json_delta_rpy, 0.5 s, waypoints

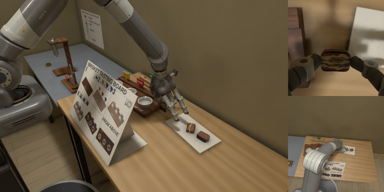R 621 -222 80, 17 -4 -98, -4 -100 3, 46, tips 0 -37 176, 30 107 170, 0 33 178, -30 107 170. Base. Camera 34 -770 651, 54 65 -54, 76 -65 -1

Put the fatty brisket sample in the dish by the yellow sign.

{"arm": {"position": {"x": -10.5, "y": 126.8, "z": 10.0}, "rotation": {"roll": 0.0, "pitch": -0.1, "yaw": -0.4}, "grip": 0.21, "thumb": {"thumb_x": 0.0, "thumb_y": 4.2, "thumb_z": -0.7}, "index": {"index_x": 0.0, "index_y": -2.4, "index_z": 0.7}, "middle": {"middle_x": 0.0, "middle_y": -6.2, "middle_z": -1.7}, "ring": {"ring_x": 0.0, "ring_y": -2.1, "ring_z": 1.4}}}
